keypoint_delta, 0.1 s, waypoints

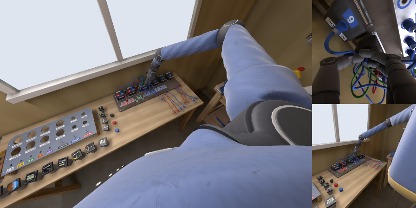R -95 782 790, -36 92 18, -12 15 -98, 0, tips 0 -12 158, 15 -3 157, -15 15 161. Base. Head -24 57. Camera 865, 0 84 55, 100 0 0

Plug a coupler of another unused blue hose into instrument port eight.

R502516498505502500505502500t500520486i500490492m500479488 B500500500 E501500
